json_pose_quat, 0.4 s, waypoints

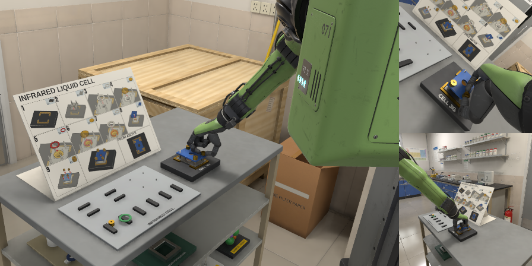R 154 -675 46, 0 0 -100, 86 -51 0, 7, tips 18 32 106, 19 63 108, 6 45 69, -10 41 62. Base. Camera 320 457 658, -12 -90 -42, -99 10 7
{"arm": {"position": [0.154, -0.675, 0.046], "rotation": [0.001, 0.868, 0.497, 0.001], "gripper": 0.007, "thumb": [0.018, 0.032, 0.106], "index": [0.019, 0.063, 0.108], "middle": [0.006, 0.045, 0.069], "ring": [-0.010, 0.041, 0.062]}, "base": [0.000, 0.000, 0.000]}

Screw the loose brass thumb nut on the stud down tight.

{"arm": {"rotation": [-0.006, 0.866, 0.501, -0.001], "gripper": 0.000, "thumb": [0.009, 0.037, 0.105], "index": [0.028, 0.056, 0.107]}, "base": [0.000, 0.000, -0.001]}
